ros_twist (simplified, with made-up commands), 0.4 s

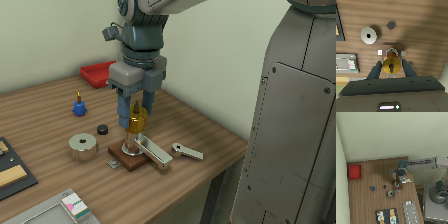R 432 -1 109, 1 0 -100, 42 -91 0, 57. Camera -28 205 452, 72 -44 -54, -45 -88 12

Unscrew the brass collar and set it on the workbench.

twist: {linear: {x: 0.001, y: 0.000, z: 0.001}, angular: {x: 0.02, y: 0.00, z: -1.95}}
gripper: {position: 0.057}
